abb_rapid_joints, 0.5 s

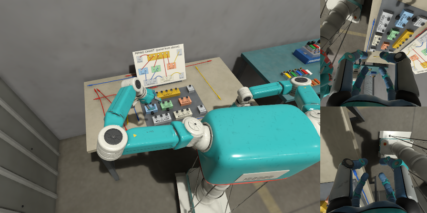R joints 69 42 -83 118 71 -79 -46, 339 -126 90, 0 0 -100, -73 68 0, 40, tips 0 -27 123, 26 0 123, 0 26 123, -26 0 123. L joints 87 126 -87 127 133 -64 -100, 299 406 334, 23 -48 -85, 38 85 -38, 40, tips 0 27 123, 26 0 123, 0 -26 123, -26 0 123. Torso joints 555. Base. Camera -312 433 1075, 61 -6 -79, -8 -100 1
T_ROB_R: MoveAbsJ [69.0,41.9,-83.5,117.9,71.2,-79.2,-45.6], vmax, fine, tool0;
T_ROB_R: g_MoveTo 39.5;
T_ROB_R: Set_thumb [0.0,-26.7,123.2];
T_ROB_R: Set_index [26.3,0.0,123.3];
T_ROB_R: Set_middle [0.0,26.3,123.3];
T_ROB_R: Set_ring [-26.3,0.0,123.3];
T_ROB_L: MoveAbsJ [87.2,126.4,-87.3,127.2,132.9,-63.5,-99.6], vmax, fine, tool0;
T_ROB_L: g_MoveTo 40.1;
T_ROB_L: Set_thumb [0.0,27.0,122.7];
T_ROB_L: Set_index [26.5,0.0,122.9];
T_ROB_L: Set_middle [0.0,-26.5,122.9];
T_ROB_L: Set_ring [-26.5,0.0,122.9];
Set_torso [555.0];
Set_base [0.0,0.0,0.0];

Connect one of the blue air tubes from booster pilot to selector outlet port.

T_ROB_R: MoveAbsJ [68.9,41.8,-83.5,118.3,70.9,-79.3,-45.2], vmax, fine, tool0;
T_ROB_R: g_MoveTo 39.2;
T_ROB_R: Set_thumb [0.0,-26.0,122.7];
T_ROB_R: Set_index [26.6,0.0,123.4];
T_ROB_R: Set_middle [0.0,26.6,123.4];
T_ROB_R: Set_ring [-26.6,0.0,123.4];
T_ROB_L: MoveAbsJ [87.3,126.9,-87.2,127.7,132.9,-63.6,-99.6], vmax, fine, tool0;
T_ROB_L: g_MoveTo 40.3;
T_ROB_L: Set_thumb [0.0,27.1,122.7];
T_ROB_L: Set_index [26.7,0.0,122.8];
T_ROB_L: Set_middle [0.0,-26.7,122.8];
T_ROB_L: Set_ring [-26.7,0.0,122.8];
Set_base [36.9,-0.1,6.3];
